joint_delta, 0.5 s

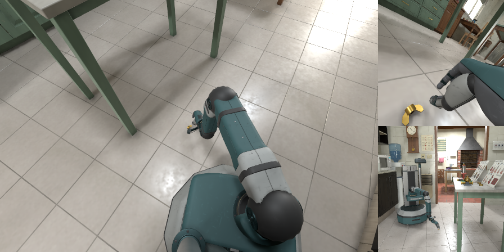R joints -26 88 88 -52 18, 567 277 57, 21 31 -92, 94 19 28, 10, tips 15 29 125, 15 65 125, 6 43 74. Torso joints 108. Base. Head 12 62. Camera 3 186 1041, 46 10 -88, 21 -98 0

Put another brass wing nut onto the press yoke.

R482548490450501500t500500500i501500500m500500501 B500500500 E500500
